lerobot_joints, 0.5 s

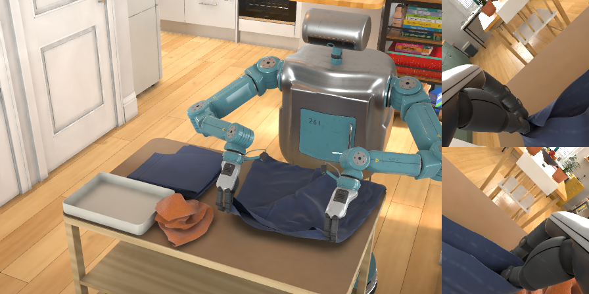R joints 77 35 -64 99 35 -79 56, 637 -165 860, 9 0 -100, 100 -1 9, 0, tips 14 40 125, 21 51 126, 4 51 125. L joints 81 35 -69 98 37 -77 59, 638 158 860, 8 0 -100, -100 0 -8, 0, tips 15 -44 126, 22 -58 126, 4 -54 126. Torso joints 202. Base. Camera 1932 424 1829, -80 -38 -47, -43 90 0
{"right_j1.pos": 76.5, "right_j2.pos": 35.2, "right_j3.pos": -63.7, "right_j4.pos": 99.0, "right_j5.pos": 35.0, "right_j6.pos": -78.8, "right_j7.pos": 56.4, "right_grip.pos": 0, "right_thumb_x.pos": 14.0, "right_thumb_y.pos": 39.8, "right_thumb_z.pos": 125.0, "right_index_x.pos": 21.0, "right_index_y.pos": 50.8, "right_index_z.pos": 125.6, "right_middle_x.pos": 3.8, "right_middle_y.pos": 50.7, "right_middle_z.pos": 125.3, "left_j1.pos": 80.6, "left_j2.pos": 35.4, "left_j3.pos": -69.0, "left_j4.pos": 98.5, "left_j5.pos": 37.2, "left_j6.pos": -77.3, "left_j7.pos": 59.0, "left_grip.pos": 0, "left_thumb_x.pos": 14.9, "left_thumb_y.pos": -43.6, "left_thumb_z.pos": 125.5, "left_index_x.pos": 21.7, "left_index_y.pos": -57.7, "left_index_z.pos": 126.0, "left_middle_x.pos": 3.9, "left_middle_y.pos": -54.0, "left_middle_z.pos": 125.9, "t1.pos": 202.2, "forward.pos": 0.0, "left.pos": 0.0, "turn_left.pos": 0.0}

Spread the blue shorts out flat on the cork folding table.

{"right_j1.pos": 76.5, "right_j2.pos": 35.2, "right_j3.pos": -63.7, "right_j4.pos": 99.1, "right_j5.pos": 35.0, "right_j6.pos": -78.8, "right_j7.pos": 56.5, "right_grip.pos": 0, "right_thumb_x.pos": 16.8, "right_thumb_y.pos": 55.9, "right_thumb_z.pos": 119.1, "right_index_x.pos": 20.1, "right_index_y.pos": 39.9, "right_index_z.pos": 121.3, "right_middle_x.pos": 4.3, "right_middle_y.pos": 46.1, "right_middle_z.pos": 122.9, "left_j1.pos": 80.5, "left_j2.pos": 35.4, "left_j3.pos": -69.1, "left_j4.pos": 98.6, "left_j5.pos": 37.1, "left_j6.pos": -77.3, "left_j7.pos": 59.0, "left_grip.pos": 0, "left_thumb_x.pos": 16.2, "left_thumb_y.pos": -61.0, "left_thumb_z.pos": 119.5, "left_index_x.pos": 20.6, "left_index_y.pos": -47.5, "left_index_z.pos": 122.5, "left_middle_x.pos": 4.4, "left_middle_y.pos": -48.2, "left_middle_z.pos": 123.0, "t1.pos": 202.4, "forward.pos": -2.5, "left.pos": -0.4, "turn_left.pos": 0.0}
